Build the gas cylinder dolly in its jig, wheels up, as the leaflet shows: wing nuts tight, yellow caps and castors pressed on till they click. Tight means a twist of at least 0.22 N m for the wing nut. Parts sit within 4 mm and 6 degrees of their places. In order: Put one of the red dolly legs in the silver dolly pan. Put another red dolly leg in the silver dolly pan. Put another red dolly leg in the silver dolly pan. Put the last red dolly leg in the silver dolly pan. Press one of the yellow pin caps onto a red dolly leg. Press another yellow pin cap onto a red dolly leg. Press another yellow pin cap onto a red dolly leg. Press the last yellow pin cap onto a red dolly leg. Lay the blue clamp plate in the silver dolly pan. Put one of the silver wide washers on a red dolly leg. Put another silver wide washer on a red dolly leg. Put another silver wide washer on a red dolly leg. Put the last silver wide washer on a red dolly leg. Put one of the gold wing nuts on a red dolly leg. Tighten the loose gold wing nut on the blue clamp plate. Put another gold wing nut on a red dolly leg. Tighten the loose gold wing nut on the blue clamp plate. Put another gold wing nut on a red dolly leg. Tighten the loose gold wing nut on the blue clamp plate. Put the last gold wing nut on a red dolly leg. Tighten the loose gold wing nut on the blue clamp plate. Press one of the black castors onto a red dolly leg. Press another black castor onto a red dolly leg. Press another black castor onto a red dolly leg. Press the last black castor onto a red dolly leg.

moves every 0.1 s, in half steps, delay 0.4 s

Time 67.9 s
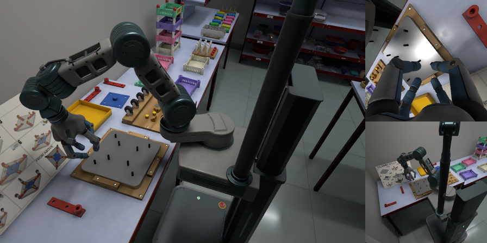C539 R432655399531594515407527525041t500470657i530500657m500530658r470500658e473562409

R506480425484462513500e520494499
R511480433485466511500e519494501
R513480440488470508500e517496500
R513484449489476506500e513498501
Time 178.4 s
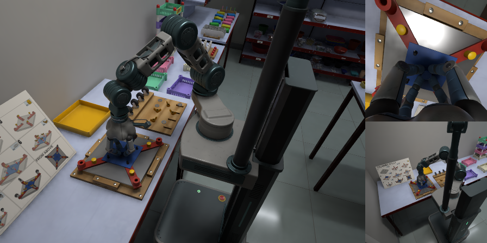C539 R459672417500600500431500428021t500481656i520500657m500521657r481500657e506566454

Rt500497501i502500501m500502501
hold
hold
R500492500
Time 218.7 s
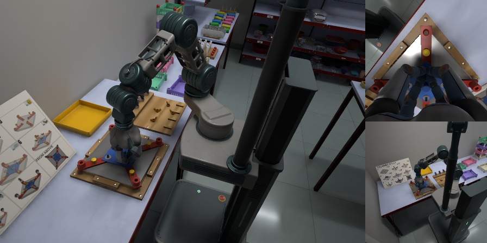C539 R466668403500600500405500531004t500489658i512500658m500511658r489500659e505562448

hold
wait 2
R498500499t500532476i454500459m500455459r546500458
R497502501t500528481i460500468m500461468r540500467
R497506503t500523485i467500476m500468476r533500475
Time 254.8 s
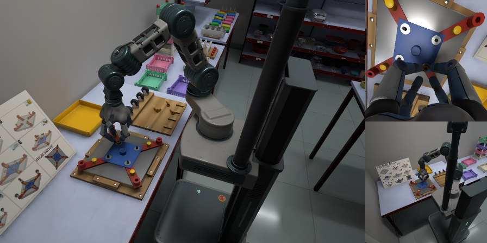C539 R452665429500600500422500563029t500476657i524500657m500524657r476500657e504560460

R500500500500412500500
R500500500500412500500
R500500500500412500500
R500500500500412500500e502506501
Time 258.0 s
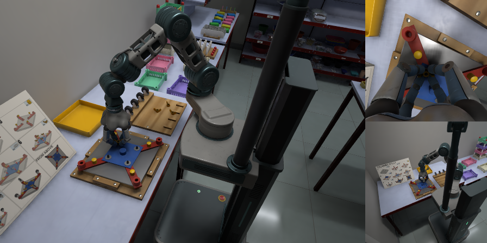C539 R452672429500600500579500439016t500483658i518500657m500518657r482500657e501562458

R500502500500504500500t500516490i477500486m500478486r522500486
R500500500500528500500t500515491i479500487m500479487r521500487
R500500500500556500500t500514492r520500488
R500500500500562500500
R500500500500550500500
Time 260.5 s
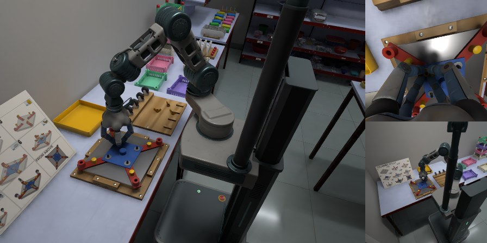C539 R452671429500600500527500404015t500483657i518500658m500517657r483500657e500561458

R536488568500534500500
R551502595500548500500e560488549
R560510611500556500500e568490552
R561512614500558500500
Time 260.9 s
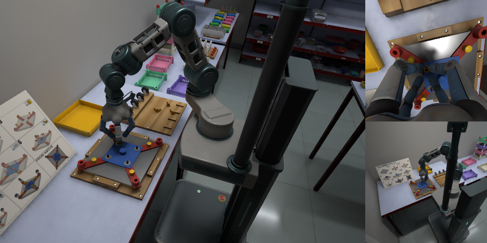C539 R453664431500600500523500403028t500476657i524500657m500523657r477500657e504559461

R561512614501558498500
R562512617501558498500
R561512618501558498500
R562512617500558500500
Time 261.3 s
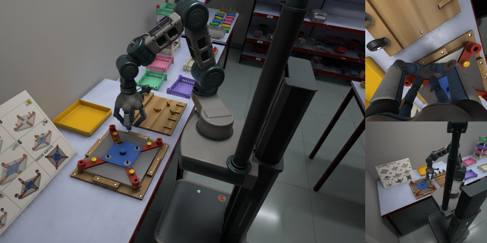C539 R463664451499600500489500401028t500476657i524500657m500523658r477500658e516556470

R560512611500556500500
R556512604500552500500
R543510581501542498500
R529506557501530498500
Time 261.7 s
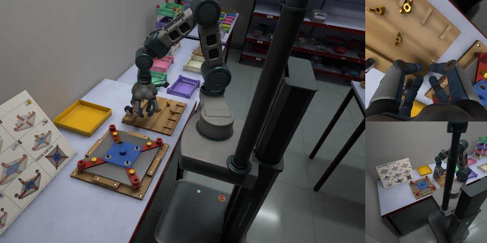C539 R476667475500600500449500414028t500476657i524500657m500523658r477500658e528553479

R514502529
R505500510502504501500
hold
hold
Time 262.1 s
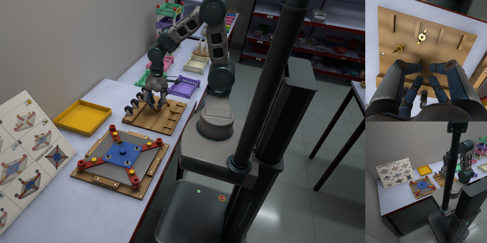C539 R486669495500600499423499436028t500476657i524500657m500523658r477500658e536553485

hold
hold
R500516500
R500530500500502500500
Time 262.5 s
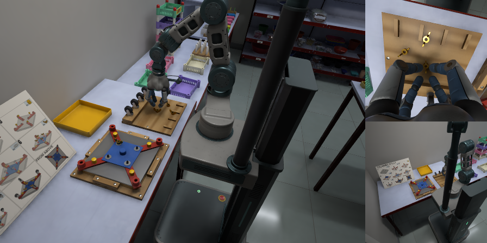C539 R487669497500600500421500439028t500476657i524500657m500523658r477500658e537553485

R499544502
R499546502e468520509
R502538501
R502522501
R500510500
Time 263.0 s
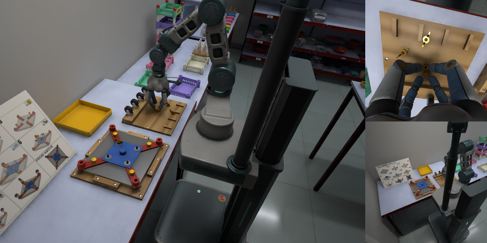C539 R487672497500600500420500439028t500476657i524500657m500523658r477500658e535554486

hold
Rr499500500
Rm500501500
hold
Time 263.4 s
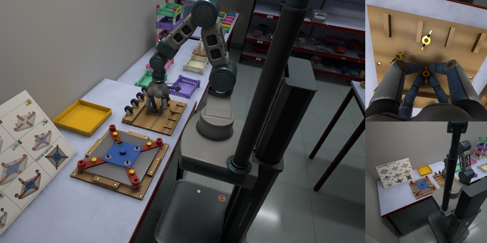C539 R488680497500600500420500440028t500476657i524500657m500523658r477500658e530557487

Rt500505500i495500500m500495500r505500500
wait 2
Rt500505500i495500500m500495500r505500500
Rt500505500i495500500m500495500r505500500
Rt500505500i495500500m500495500r505500500
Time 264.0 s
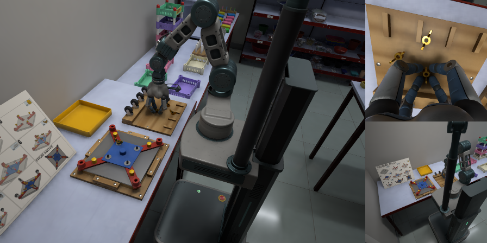C539 R487680497500600500420500440024t500478657i522500657m500522658r479500658e529557487

Rt500501500i499500500m500499500r501500500
Rt500503498i495500497m500494497r505500497
Rt500506496i490500494m500490494r510500494
Rt500508495i488500493m500487493r513500493
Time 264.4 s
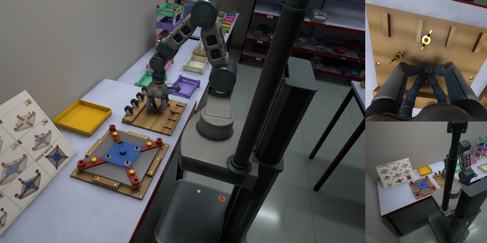C539 R487680497500600500420500440014t500484658i517500658m500517658r484500658e529557487

Rr512500494
Rt500507497
R500490500i489500495
R500470500
R497460486500494500500
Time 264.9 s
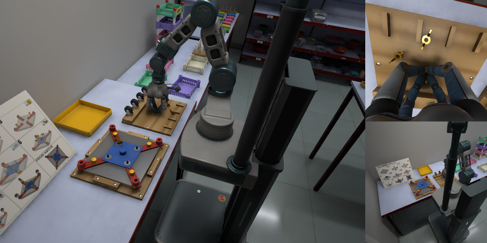C539 R487680497499600500420500440012t500485657i516500657m500515657r485500657e529557487

R493464463500482500500
R486476432501466498500
R480484404501452498500
R474488385498442499500
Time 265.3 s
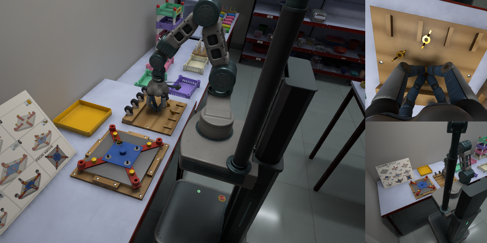C539 R487676497500600500420500440012t500485657i516500657m500515657r485500657e531556487

R473490378498438499500
R473492376500436500500
R473492376500436500500
R473490376498438499500
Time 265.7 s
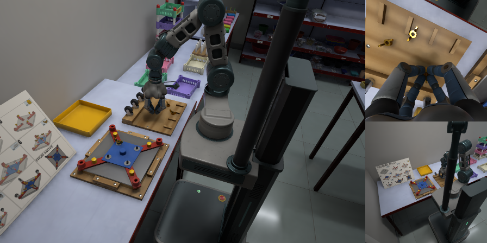C539 R484672482500600500439500420012t500485657i516500657m500515657r485500657e534554482

R473490376498438499500e459510456
R473492378498438499500
R476492381499440502500
R477494399499450502500
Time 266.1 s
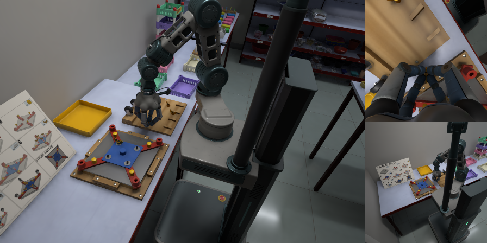C539 R479670456500600501481501402012t500485657i516500657m500515657r485500657e527553475

R484494425498462499500
R492496456498478499500
hold
R499500497499498502500
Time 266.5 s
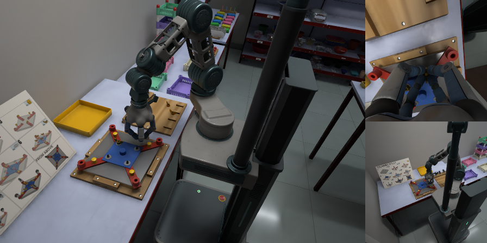C539 R473668431500600500524500403012t500485657i516500657m500515657r485500657e518555465

hold
hold
hold
R498502499
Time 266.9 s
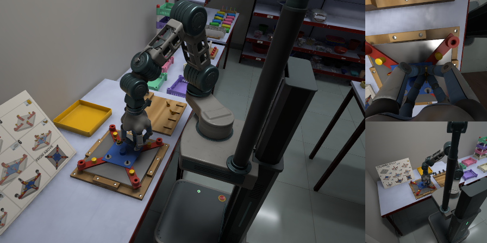C539 R472668423500600500537500407012t500485657i516500657m500515657r485500657e513556460

R497504501
R497508501
R497510501
R500512500
R500512500
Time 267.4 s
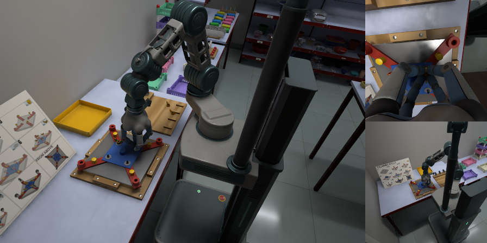C539 R472668423500600500537500407012t500485657i516500657m500515657r485500657e513556460

R500510500
R499506502
R499502502500500500500
R499500502
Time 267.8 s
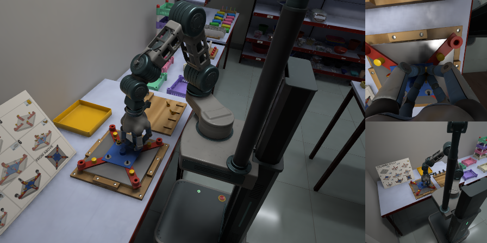C539 R471670423500600500537500407012t500485657i516500657m500515657r485500657e512557459

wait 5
Rt500503498i494500497m500494497r506500497
Rt500499500i501500500m500499500r501500500
Rt500498500i502500500m500502500r498500500
Rt500496500i504500500m500504500r496500500
Rt500489500i510500499m500511499r489500499
Rt500479501i521500500m500523499r478500500
Ri518500500m500519499r481500500
Rm500512500
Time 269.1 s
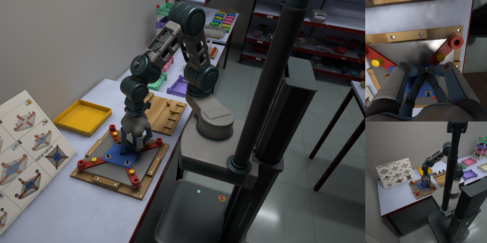C539 R472671423500600500538500407015t500484657i517500657m500517658r484500657e512557459

Rr495500500
Rm500500501
R504492501503500493500r497500501
R515478506508500480500i503500501
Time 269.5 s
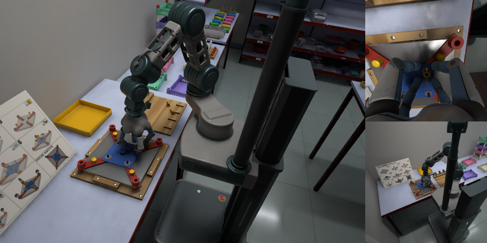C539 R471671423500600500537500407050t500466658i533500657m500535657r467500657e512557459

R519474518509500478500i502500501
R514484536505500487500i500500501r499500500
R520496542r501500500
R535500537i499500500r501500500
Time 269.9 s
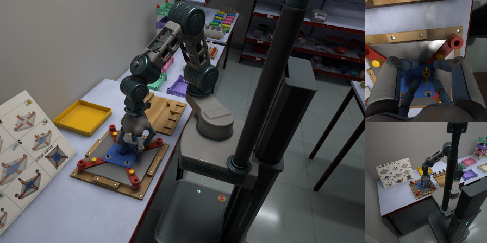C539 R472670423502600501537500407057t500462658i537500657m500538658r463500657e511557459

R546500514
R547500489
R535500466
R515500452
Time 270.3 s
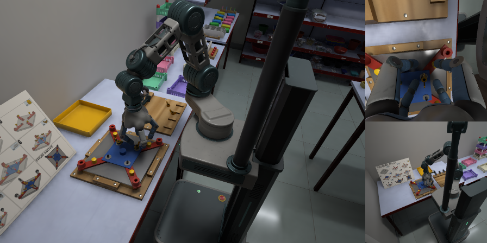C539 R476667429512599504537500407057t500462658i538500658m500538658r461500658e512556461

R491500451
R466502461
R453502482
R450502508r494500501
